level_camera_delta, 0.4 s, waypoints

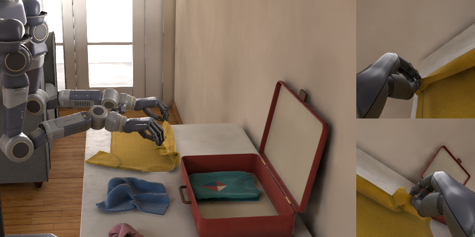R -55 794 1879, 63 78 -3, 77 -63 -4, 0, tips 18 50 120, 25 58 125, 4 53 124, -12 51 122, -27 53 109. L -43 817 2165, 63 78 9, -77 63 -9, 0, tips 15 -47 121, 20 -58 126, 4 -55 124, -13 -51 121, -28 -53 109. Base. Camera 858, 1 35 94, 100 -2 0

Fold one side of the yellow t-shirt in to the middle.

R482525497500507490500t502523486i494481491m501493496r500500500l500500500 L491509499501499491500t505475486i499523490m501508496r500500500l500500500 B500500500
